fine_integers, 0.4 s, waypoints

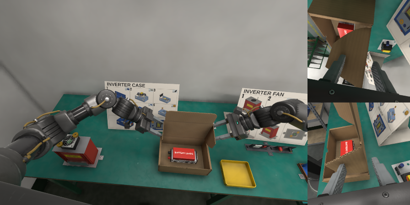R 532 -197 197, -10 75 -65, 99 16 4, 54. L 502 62 194, 7 -76 -64, 100 6 4, 55. Base. Camera 125 16 812, 65 13 -75, 20 -98 0
53191,-19682,19729,-15391,-18432,-7500,5447,50186,6156,19447,16488,17212,-7305,5549,0,0,0

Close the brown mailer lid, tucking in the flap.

53390,-15520,18899,-15473,-17731,-8103,1958,51833,2820,18704,15723,17188,-7463,120,0,1,-1
